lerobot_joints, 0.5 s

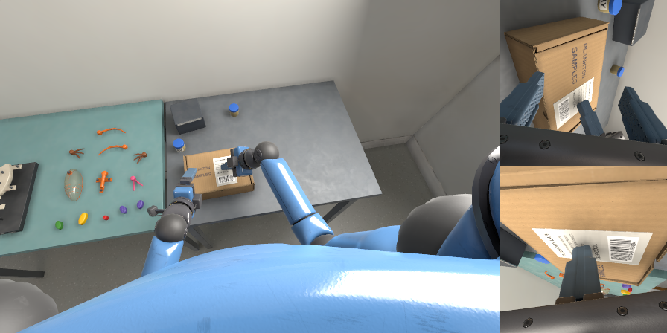R joints -15 1 91 32 -66 -85, 492 6 91, 29 58 -77, -95 5 -32, 0. L joints -19 -28 119 -8 -40 -80, 421 120 142, 76 -17 -62, 61 -14 78, 90. Torso joints 787. Base. Camera 90 -12 892, 43 -8 -90, -18 -98 0
{"right_j1.pos": -15.1, "right_j2.pos": 0.8, "right_j3.pos": 90.9, "right_j4.pos": 31.7, "right_j5.pos": -66.1, "right_j6.pos": -84.5, "right_grip.pos": 0, "left_j1.pos": -18.8, "left_j2.pos": -27.9, "left_j3.pos": 118.8, "left_j4.pos": -7.9, "left_j5.pos": -39.9, "left_j6.pos": -80.1, "left_grip.pos": 96, "t1.pos": 787.3, "forward.pos": 0.0, "left.pos": 0.0, "turn_left.pos": 0.0}

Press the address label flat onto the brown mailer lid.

{"right_j1.pos": -15.9, "right_j2.pos": -2.8, "right_j3.pos": 96.1, "right_j4.pos": 30.9, "right_j5.pos": -67.1, "right_j6.pos": -82.8, "right_grip.pos": 0, "left_j1.pos": -11.6, "left_j2.pos": -28.2, "left_j3.pos": 121.0, "left_j4.pos": 3.8, "left_j5.pos": -42.9, "left_j6.pos": -95.0, "left_grip.pos": 100, "t1.pos": 787.2, "forward.pos": 0.3, "left.pos": 0.2, "turn_left.pos": 0.0}
